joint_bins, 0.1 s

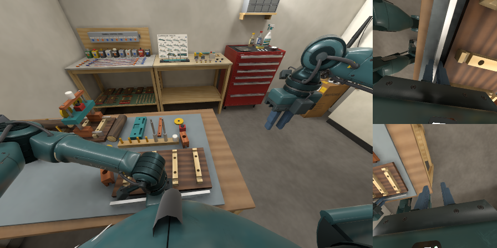R joints 109 72 -93 117 -78 100 -134, 378 -322 237, 0 0 -100, -2 -100 0, 30. L joints 78 27 -105 130 -111 82 17, 265 63 31, 0 0 -100, 100 1 0, 10. Torso joints 438. Base. Camera 112 -8 512, 73 -7 -67, -10 -100 0

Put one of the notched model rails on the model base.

128 128 128 128 128 128 128 68 132 129 132 131 134 131 128 0 128 128 128 128
